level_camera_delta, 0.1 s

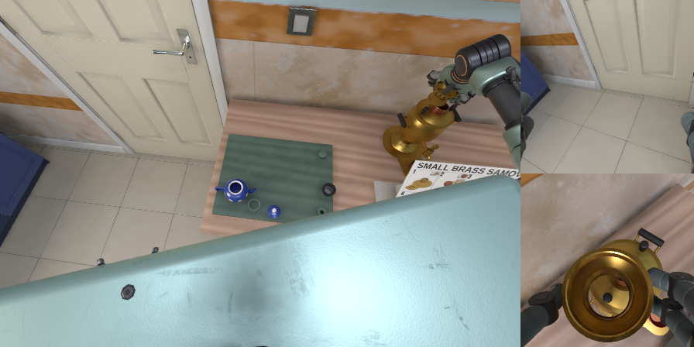R 574 545 526, 41 82 40, 70 0 -71, 64, tips 0 -42 146, 12 41 146, -12 36 147. L -409 763 52, -40 42 82, 91 30 29, 126, tips 0 75 145, 12 -74 147, -12 -74 147. Base. Camera 867, 0 91 41, 100 0 0

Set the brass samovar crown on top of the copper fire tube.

R526506504501500499485t500509499i500491499m500494499 L500500500
